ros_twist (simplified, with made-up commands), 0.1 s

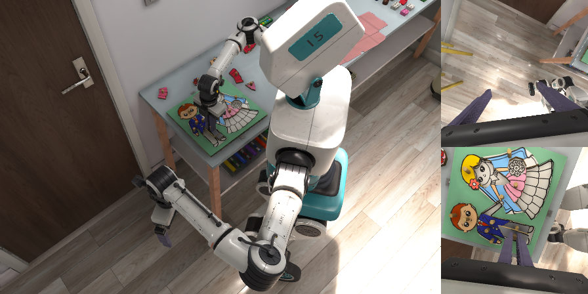R 402 -96 66, 0 -1 -100, -91 41 0, 10. L 349 405 266, 0 0 -100, 0 -100 0, 128. Base. Camera 84 754 1304, 17 -52 -84, -96 -28 -2

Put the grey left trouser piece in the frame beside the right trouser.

right_twist: {linear: {x: 0.008, y: 0.029, z: -0.070}, angular: {x: 0.00, y: 0.00, z: 0.06}}
right_gripper: {position: 0.000}
left_twist: {linear: {x: 0.000, y: 0.000, z: 0.000}, angular: {x: 0.00, y: 0.00, z: 0.00}}
left_gripper: {position: 0.128}
cmd_vel: {linear: {x: 0.000, y: 0.000}, angular: {z: 0.00}}
